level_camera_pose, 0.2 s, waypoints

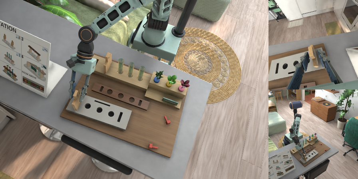R -169 860 382, -19 75 -63, -95 1 30, 36. Base. Camera 974, 9 89 44, 99 -10 0
R458715345481575437405501530036 B500500500

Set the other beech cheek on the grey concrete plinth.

R459706349
